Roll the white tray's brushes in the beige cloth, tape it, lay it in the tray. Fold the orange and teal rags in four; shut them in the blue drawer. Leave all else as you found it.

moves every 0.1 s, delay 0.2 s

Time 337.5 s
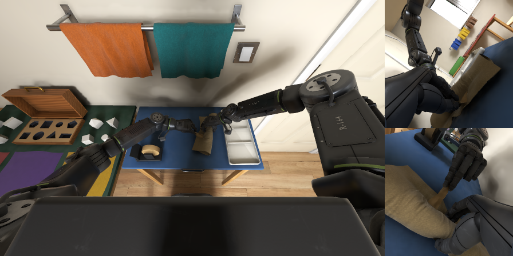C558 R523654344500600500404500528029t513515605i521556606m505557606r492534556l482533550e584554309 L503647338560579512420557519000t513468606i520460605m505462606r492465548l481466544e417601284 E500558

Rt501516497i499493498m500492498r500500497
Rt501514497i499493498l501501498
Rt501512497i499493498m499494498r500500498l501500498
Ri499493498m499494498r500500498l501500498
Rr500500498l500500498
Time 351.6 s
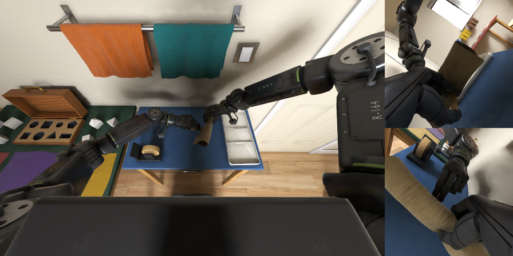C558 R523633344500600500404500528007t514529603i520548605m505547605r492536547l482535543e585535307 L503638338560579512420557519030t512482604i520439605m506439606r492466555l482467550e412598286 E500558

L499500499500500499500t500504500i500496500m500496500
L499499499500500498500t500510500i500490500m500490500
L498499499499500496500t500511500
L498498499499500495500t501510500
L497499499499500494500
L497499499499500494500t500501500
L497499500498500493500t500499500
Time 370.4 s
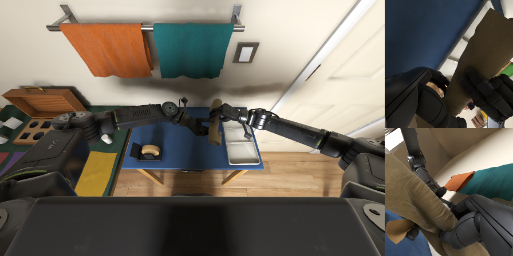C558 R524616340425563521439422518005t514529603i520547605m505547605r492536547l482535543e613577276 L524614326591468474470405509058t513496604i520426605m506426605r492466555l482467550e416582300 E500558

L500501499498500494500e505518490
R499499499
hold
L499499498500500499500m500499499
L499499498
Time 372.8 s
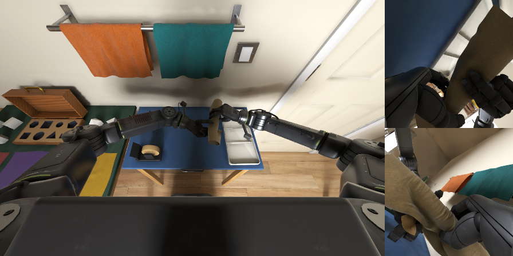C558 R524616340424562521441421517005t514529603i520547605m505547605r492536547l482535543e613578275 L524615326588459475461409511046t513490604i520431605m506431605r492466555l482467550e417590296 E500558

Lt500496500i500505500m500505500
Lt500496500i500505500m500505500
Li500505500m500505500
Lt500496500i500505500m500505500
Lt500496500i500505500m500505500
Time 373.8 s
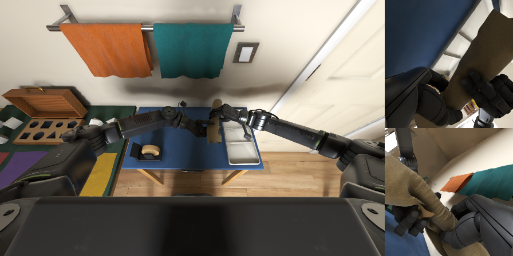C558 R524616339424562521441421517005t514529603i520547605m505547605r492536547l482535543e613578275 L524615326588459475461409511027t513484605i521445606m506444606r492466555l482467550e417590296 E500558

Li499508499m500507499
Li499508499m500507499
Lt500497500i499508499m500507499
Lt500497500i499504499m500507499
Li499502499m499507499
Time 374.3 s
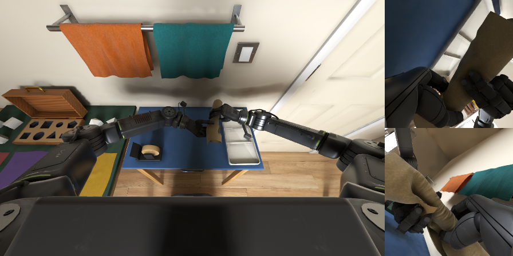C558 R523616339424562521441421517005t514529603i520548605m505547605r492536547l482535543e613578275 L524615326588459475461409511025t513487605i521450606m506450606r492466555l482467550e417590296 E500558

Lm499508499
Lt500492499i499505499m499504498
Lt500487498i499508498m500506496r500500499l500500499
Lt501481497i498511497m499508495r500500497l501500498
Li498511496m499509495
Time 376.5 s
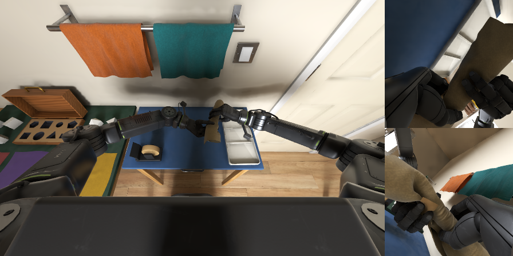C558 R523616340424562522441421517005t515529603i520548605m505546605r492536547l482535543e612578275 L524615327588459475461409511017t513484605i521454606m504455605r491464547l482465543e417590296 E500558

hold
hold
Lt501484497i498508498m501505498l500500501
R500499498 Lt500494499i500494500m501492500r500500501l501501503
Lt500506500i502481500m501478501r500501505l501502506
Lt500510500i500477499m500477500r501502508l500501504
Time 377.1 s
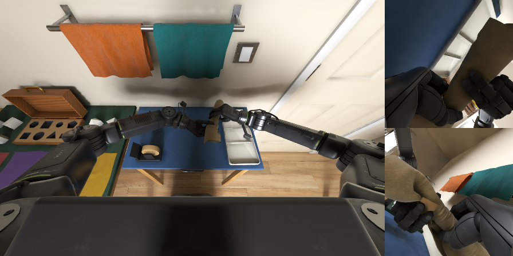C558 R523616340424561522441421517005t515529603i520548605m505546605r492536547l482535543e613578275 L523615327588459475461409511020t513483605i521450607m505451606r491464548l482466544e417590296 E500558

Lt500512499i498477497m500479499
Lt500507500i498488498m500490499l500500501
Li499496499l500500501
Ll501501502
hold
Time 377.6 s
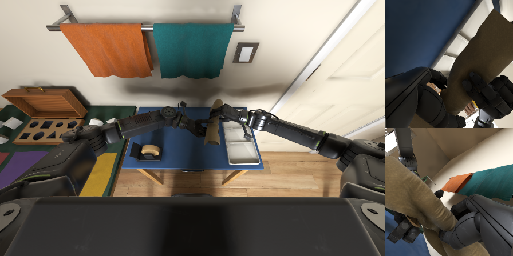C558 R524616339424561522441421517005t515529603i520547605m505546605r492536547l482535543e613578275 L523615327588459475461409511055t513495605i520426605m506428605r492466555l482467548e417590296 E500558

Lt500499500
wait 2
R499499499501500503500 L499499498
R499499499502500505500
R499499499502500507500 L499499497
R499499499502500508500 L500499497
R499498499502500509500 L500499496
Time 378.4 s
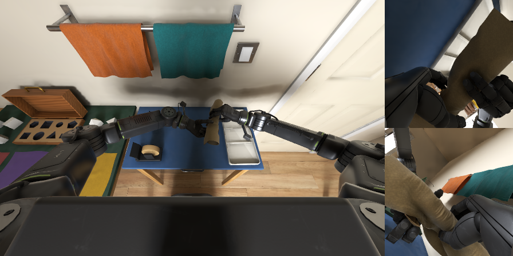C558 R523616340421556523446417516005t514529603i520547605m505546605r492536547l482535543e612580275 L523615326588459475461409511054t513494605i520427605m506428605r492466555l482468550e417590296 E500558

R500499499502500508500
R499498499502500506500
hold
R499499499
hold
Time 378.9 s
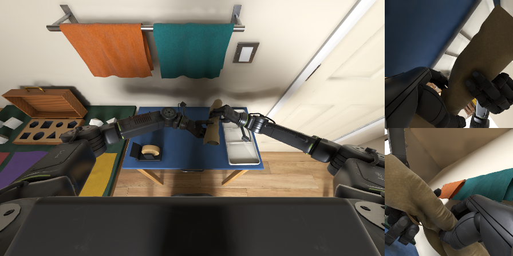C558 R523616340416548524453413513005t514529603i520547605m505546605r492536547l482535543e610584274 L523615326588459475461409511054t513494605i520427605m506428605r492466555l482468550e416590296 E500558

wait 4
Li500502500m500502500
Lt500496500i500506500m500505500
hold
Lt500496500i500505500m500505500
Lt500496500i500505500m500505500
Lt500496500i500505500m500505500
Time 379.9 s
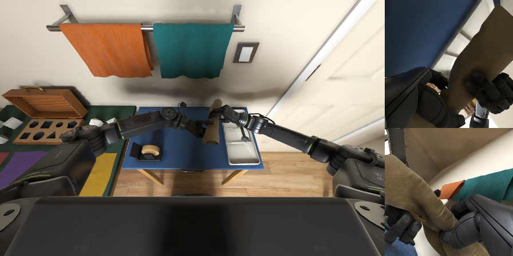C558 R523616340416548524454412513005t514529603i520547605m505546605r492536547l482535543e610584274 L523615326588459475461409511045t513491605i520433605m505432605r492466555l482468550e416590296 E500558

Lt500496500i500505500m500505500
Lt500496500i500505500m500505500
Lt500496500i500504500m500505500
Lt500495500i500504500m500505500
Lt500495500i500504500m500506500
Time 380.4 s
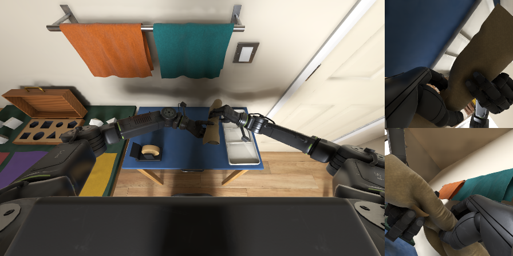C558 R523616340416548524454412513005t514529603i520547605m505546605r492536547l482535543e610584274 L523615326588459475461409511032t513485605i520440605m505440606r492466555l482468550e416590296 E500558

Lt500494500i500505500m500506500
Lt500494500i500505500m500506500
Lt500493499i500505500m500506499
Lt500492499i500506500m500506499
Lt500496499i500506499m500506499
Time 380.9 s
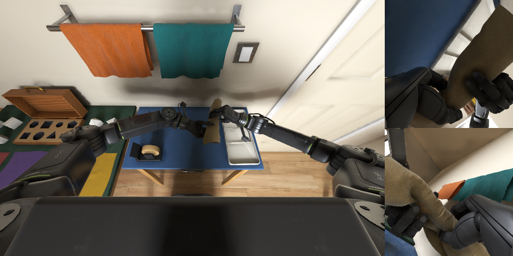C558 R523616340416548524454412513005t514529603i520547605m505546605r492537547l482535543e610584274 L523615326588459475461409511024t513483605i520445606m506447606r492466555l482468550e416590296 E500558

Li500507499m500506499
Li499508499m500507499
Lt500496499m500507499
Lt500496499i499504499m499507499
Li499502499m499508499
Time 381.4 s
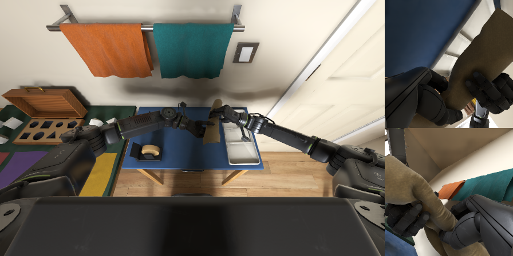C558 R523616340416548524454412513005t514529603i520547605m505546605r492537547l482535543e610584274 L523615326588459475461409511021t513484605i521449606m506451606r492466555l482468550e416590296 E500558

Li499504499m499503498
Lt500488498i499506498m500506496r499500499
Lt501482497i499509497m499508495r500500497l500500498
Lt501480496i498510497m499510495
Ll501500498
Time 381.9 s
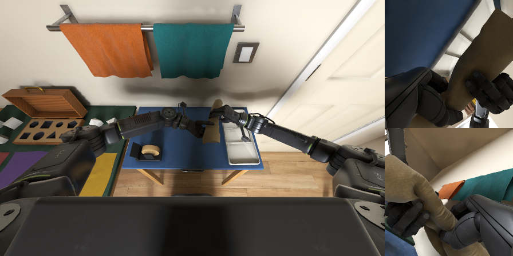C558 R523616340416548524454412514005t514529603i520547605m505546605r492536547l482535543e610584274 L523615326588459475461409511019t513483605i520452605m505452606r492466554l482467549e417590296 E500558

Lr500500498l501500498
Lt501482496r500500498
Li499509497r500500498l500500498
Lr500500498l500500498
Lt501481496m500511495r499500498
Li498509497r499500498l500499498
hold
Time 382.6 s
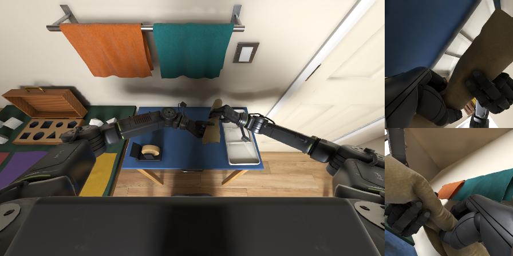C558 R523616340416548524454412513005t514529603i520547605m505546605r492536547l482535543e610584274 L523615326588459475461409511017t513482605i521452606m505453607r492467550l483467545e416590296 E500558

Lt501481495i498510496r500499499
Lr500499499l500499499
hold
Lm499512495r500499499
Li497510497l500499500
Lr500499499
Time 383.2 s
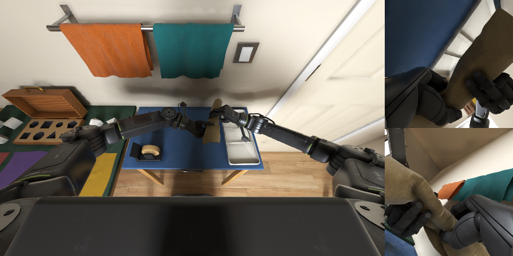C558 R523616340416548524454412513005t514529603i520547605m505546605r492537547l482535543e610584274 L523615326588459475461409511017t513482605i521452606m506453607r492466548l482466543e416590296 E500558

Lr500499499
Lt501480495i497511496m499512494
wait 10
Lt501482496i498509497m499510495
Lt501493499i500496500m500496499r500501501l501501502
Lt500510501i500478501m500478500r500501505l500501503
Lt500517500i500473500m500473499r500501508l500501504
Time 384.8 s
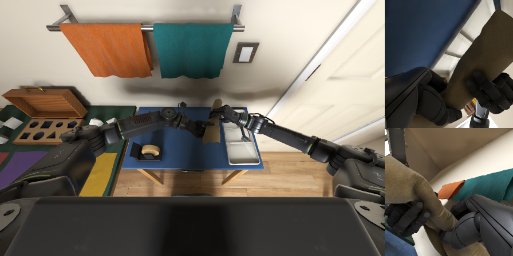C558 R523616340416548524454412513005t514529603i520547605m505546605r492537547l482535543e610584274 L523615326588459475461409511017t513482605i520452606m505453607r492464547l482465543e416590296 E500558

Lt500520499i499474498m500474498r500501507l500501503
Lt500512499i499487498m500485498
Lt500504499i500495499l500500501
Lm500498500l500500501
Ll500500501
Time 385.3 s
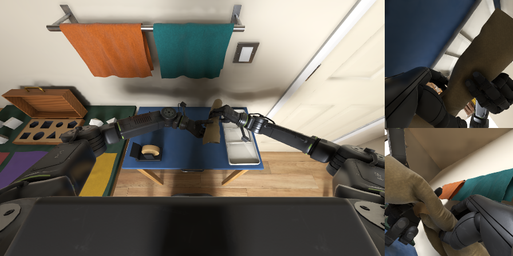C558 R523616340416548524454412513005t514529603i520547605m505546605r492537547l482535543e610584274 L523615326588459475461409511066t513500605i520422605m505422605r492466555l482467547e416590296 E500558

Ll501501502
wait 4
L495499500500500501500
L490499501501500502500
L483498503501500504500
L479498504502500505500
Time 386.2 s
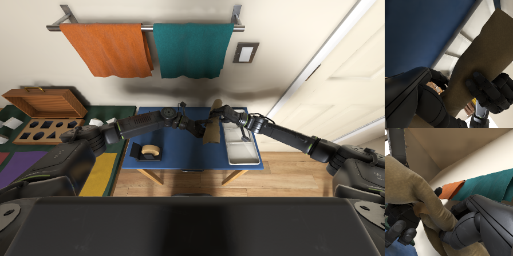C558 R523616340416548524454412513005t514529603i520547605m505546605r492537547l482535543e610584274 L522615326588460475462408511066t512500604i520422606m505421605r492466555l482468550e415589296 E500558

L475497505502500506500
L473497506502500506500
L471496507502500506500
L472496507502500506500
L474497506502500506500
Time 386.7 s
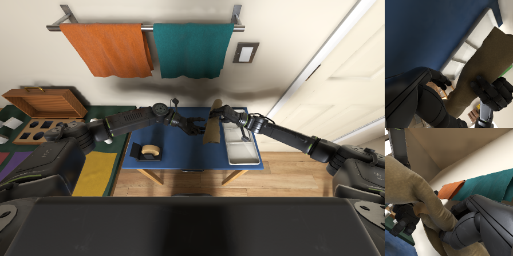C558 R523616340416548524454412513005t514529603i520547605m505546605r492537547l482535543e610584274 L512614329591468474470405508066t512500604i520422606m505421605r492466555l482468550e408584295 E500558

L478498505501500505500
L484498503
L490498502501500502500
L495499500
hold
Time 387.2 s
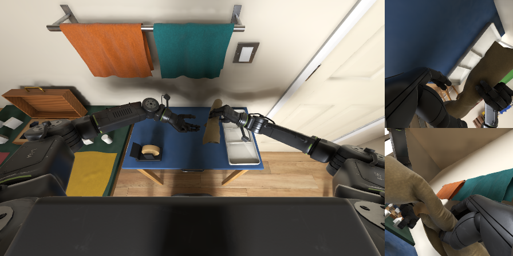C558 R523616340416548524454412513005t514529603i520547605m505546605r492537547l482535543e610584274 L504614331593475474476403507066t512500604i520422606m505421605r492466555l482468550e404580294 E500558

L499500499
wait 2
R503500499500500498500 L498498499502501501500
R507501499499499497500 L496497498506502503500
R512501500499498494500 L493495498510502505500
R516502500498498493500 L492494498514503506500e491482502
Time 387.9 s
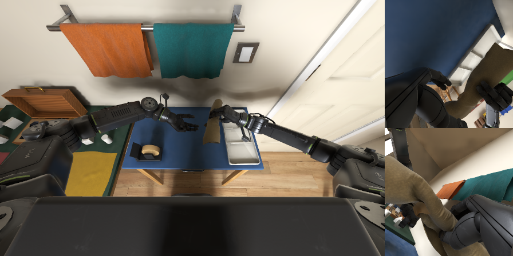C558 R524616340416550523452413514005t514529603i520547605m505546605r492537547l482535543e611583274 L502613331593477473478403504066t512500604i520422606m505421605r492466555l482468550e403579294 E500558

R519503500498497491500 L490493498517503507500e490480502
R521504500498497491500 L489492498518503508500e490480501
R521505500498497491500 L489492498519504509500
R521505500498497491500 L489492499519504509500
R519505500498497491500 L490493499519504509500
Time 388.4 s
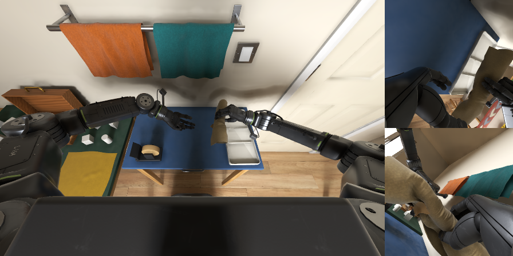C558 R532618340422560519442420514005t514529603i520547605m505546605r492537547l482535543e614578274 L498611331594495465488403481066t512500604i520422606m505421605r492466555l482468550e398571294 E500558

R519504500498497491500 L490493499519504509500
R519505500498497491500 L490493499519504509500
R518504500498497491500 L490493499519504509500
R517505500498497491500 L491493499519504508500
R516505500499497491500 L490494498519503508500
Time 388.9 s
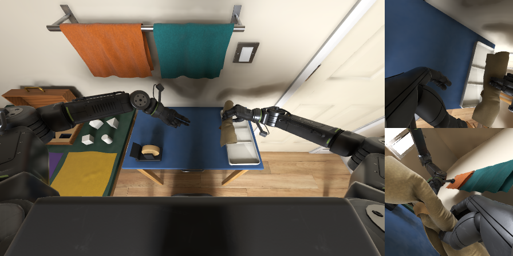C558 R541621340430570513431429513005t514529603i520547605m505546605r492537547l482535543e616573275 L494610331590518461499411454066t512500604i520422606m505421605r492466555l482468550e394563293 E500558

R516506500499497491500 L491494498519503508500
R515506500499497492500 L491494499519503509500
R515506500499497492500 L491494499519504509500
R515506500499497492500 L492495500519504509500e495488497
R515506500499497491500 L492495500519504509500
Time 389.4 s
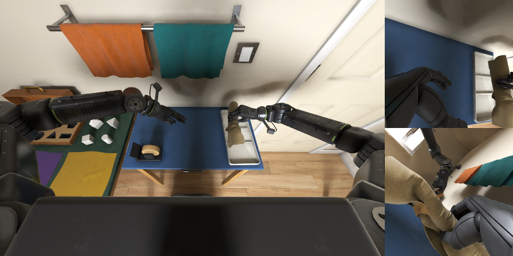C558 R548624340439578509422438511005t514529603i520547605m505546605r492537547l482535543e616570275 L490608331585540466506428431066t512500604i520422606m505421605r492466555l482468550e391558291 E500558

R515506500499496492500 L492495500519504509500
R515506500500496492500 L492496501519504509500
R515507500500497492500 L492496502519504508500
R514507499499497492500 L493496502519503508500
R514507500499497492500 L493496502519503508500
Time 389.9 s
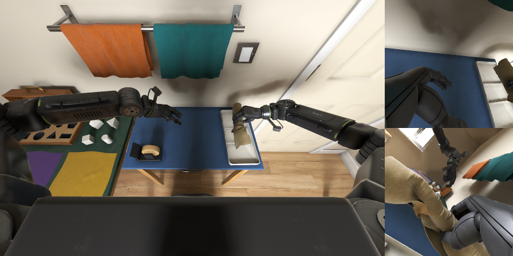C558 R555628340448585505415448508005t514529603i520547605m505546605r492537547l482535543e616568277 L486607332576560475509452413066t512500604i520422606m505421605r492466555l482468550e388555288 E500558

R513507500499497492500 L493496502519503509500
R512507500500497492500 L493496503519504509500
R511507500500497493500 L493496503519504509500
R510507499500497493500 L493497503519504508500e497501496
R510507499500498493500 L492497503519504508500
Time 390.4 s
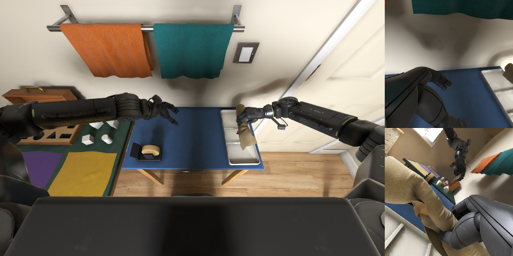C558 R562632341459591502409459504005t514529603i520547605m505546605r492537547l482535543e616566278 L483606334566575492508483402066t512500604i520422606m505421605r492466555l482468550e387556286 E500558

R509506500500498493500 L492497502519504509500
R507506500500499494500 L492497503519503509500
R506506500500499494500 L492498503519503509500
R505506499500499494500 L492498503519503508500
R504506499500499494500 L491498503519504508500
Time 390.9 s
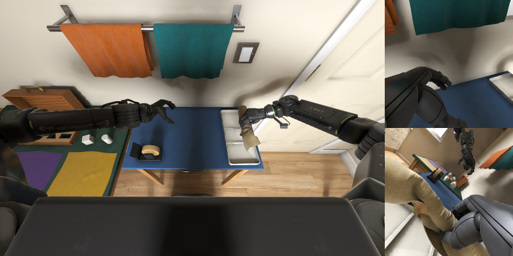C558 R566635341466594501406466502005t514529603i520547605m505546605r492537547l482535543e615566280 L479605337556582510504509400066t512500604i520422606m505421605r492466555l482468550e385558284 E500558

R503506499500500494500 L491498503519504508500
R502506499500500495500 L490498504519504509500
R502506499500500495500 L490498504519503509500
R503506499500500495500 L490498505520503509500e496505493
R503505500500500495500 L490499505519504508500
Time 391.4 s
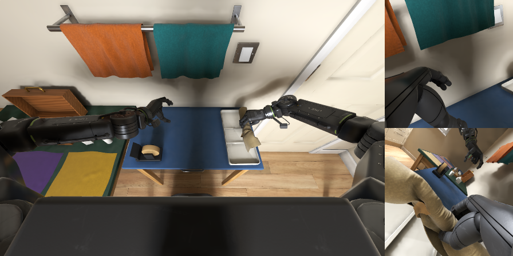C558 R567638341474597500403474501005t514529603i520547605m505546605r492537547l482535543e615565280 L475604339547583530495537407066t512500604i520422606m505421605r492466555l482468550e383561280 E500558

R502505500500500495500 L490499505519504508500
R502505499500500495500 L490499506519504508500
R501505499500500496500 L489499506519503509500
R501505499500500496500 L489499507520503509500
R501505499500500496500 L489499507519503509500
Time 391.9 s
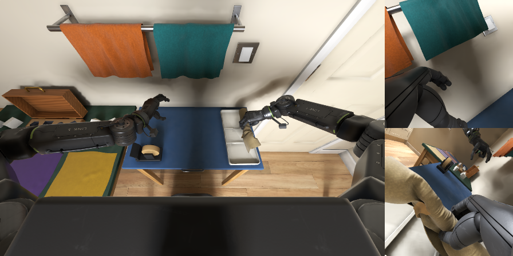C558 R569641341482598500402482501005t514529603i520547605m505546605r492537547l482535543e614565281 L470604343538576553483562424066t512500604i520422606m505421605r492466555l482468550e382563276 E500558

R500504499 L490500507517504507500
R500503499500500497500 L492500505514503506500
R499502499 L494500504511502504500
R500501499 L496499502507501503500
L497499501504501502500
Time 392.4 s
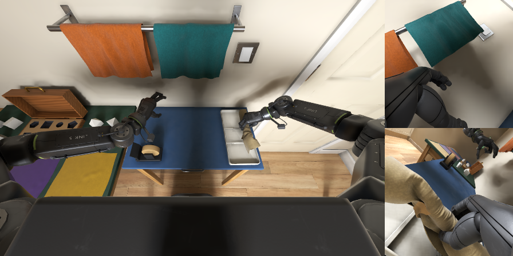C558 R569643341486599500401486502005t514529603i520547605m505546605r492537547l482535543e614565282 L466603347534565568473576440066t512500604i520422606m505421605r492466555l482468550e381566273 E500558

hold
hold
hold
R499501499
R499503499500500499500
R499505498500500498500
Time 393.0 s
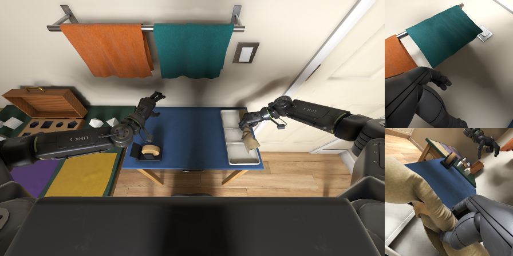C558 R569643341486599500401486502005t514529603i520547605m505546605r492537547l482535543e614565282 L466603347533564569472577442066t512500604i520422606m505421605r492466555l482468550e381566273 E500558

R498507498
R497508498500500497500
R496509499500500497500
R495509499500500496500
R493509499501500496500
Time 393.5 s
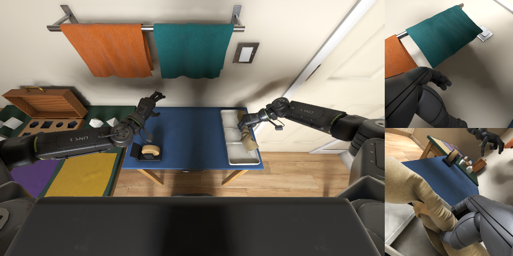C558 R569646341489599500401489502005t514529603i520547605m505546605r492537547l482535543e613566283 L466603347533564569472576442066t512500604i520422606m505421605r492466555l482468550e381566273 E500558

R492508499
R491507499500500497500
R491506499500500497500
R490505499500500496500e494497508
R491504499
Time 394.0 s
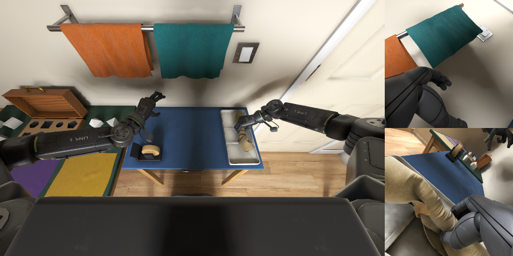C558 R565651341495600500400495501005t514529603i520547605m505546605r492537547l482535543e611567285 L466603347533564569472577442066t512500604i520422606m505421605r492466555l482468550e381566273 E500558

R492503499500500497500
R494502499
R495500499
hold
R499499499
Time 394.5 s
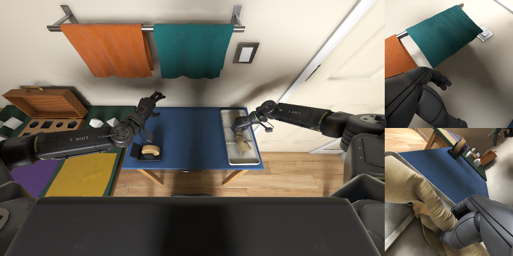C558 R562652341498600500400498502005t514529603i520547605m505546605r492537547l482535543e609566287 L466603347533564569472576442066t512500604i520422606m505421605r492466555l482468550e381566273 E500558

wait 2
Rt500508498i499497499m500498499r500499501
Rt499494501i500510501m501511501r500498502l500500501
Rt499478502i500525501m501524501r500499505l500499504
Rt499472501i500526500m500527500r500499505l501498507
Rt499477500i500521499m500522499r500499504
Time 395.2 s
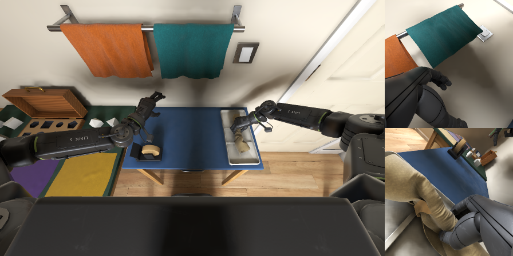C558 R562652341498600500400498502031t513518605i520562606m506561606r492535550l482534545e609566287 L466603347533564569472577442066t512500604i520422606m505421605r492466555l482468550e381566273 E500558

Rm500511499r500500502
Rt500496500r500500502
Rt500499500
Rr500500502
hold
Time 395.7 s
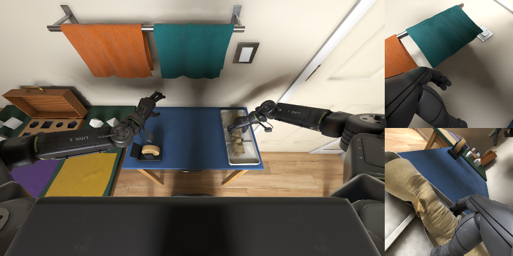C558 R562652341498600500400498502064t513501605i520577605m506577605r492534554l482533550e609566287 L466603347533564569472577442066t512500604i520422606m505421605r492466555l482468550e381566273 E500558

hold
Rr500499501
hold
hold
hold
hold
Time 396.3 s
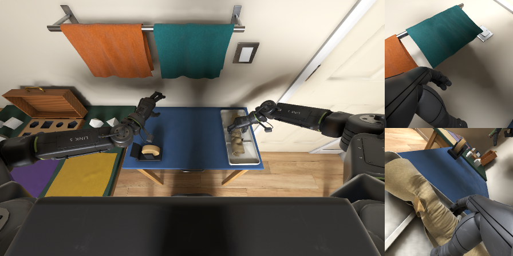C558 R562652341498600500400498502063t513501604i520577605m506577605r492534556l483533550e609566287 L466603347533564569472577442066t512500604i520422606m505421605r492466555l482468550e381566273 E500558

hold
hold
hold
hold
hold
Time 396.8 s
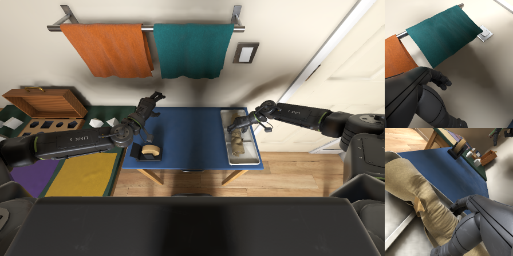C558 R562652341498600500400498502063t513501604i520577605m506577605r492534556l483533550e609566287 L466603347533564569472577442066t512500604i520422606m505421605r492466555l482468550e381566273 E500558

hold
hold
hold
hold
hold
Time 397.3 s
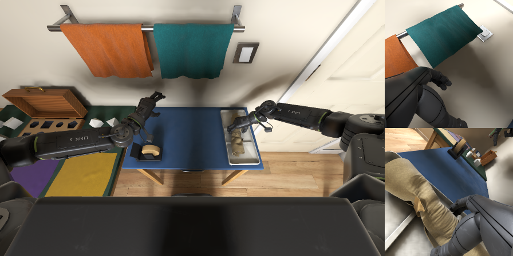C558 R562652341498600500400498502063t513501604i520577605m506577605r492534556l483533550e609566287 L466603347533564569472577442066t512500604i520422606m505421605r492466555l482468550e381566273 E500558

hold
hold
hold
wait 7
R500495499
R500491499
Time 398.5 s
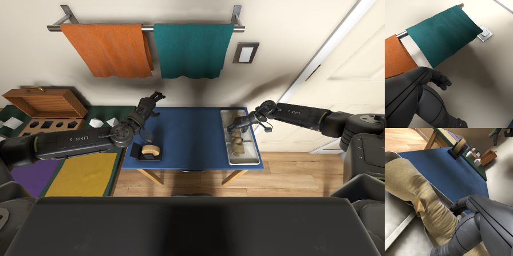C558 R562652341498600500400498502063t513501604i520577605m506577605r492534556l483533550e609566287 L466603347533564569472577442066t512500604i520422606m505421605r492466555l482468550e381566273 E500558

R500485499
R500480499
R501476499
R501474499
R501473498500501500500
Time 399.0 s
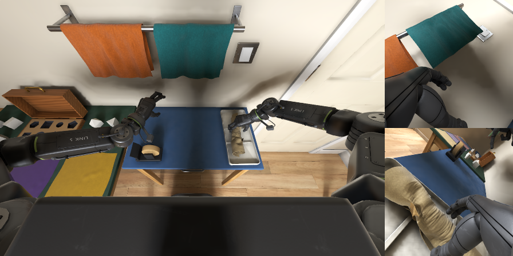C558 R562646341498600500400498502063t513501604i520577605m506577605r492534556l483533550e611563286 L466603347533564569472577442066t512500604i520422606m505421605r492466555l482468550e381566273 E500558

R501473498500502500500
R501473498500503500500
R501474497500504500500
R501476497500505500500
R501480497500505500500
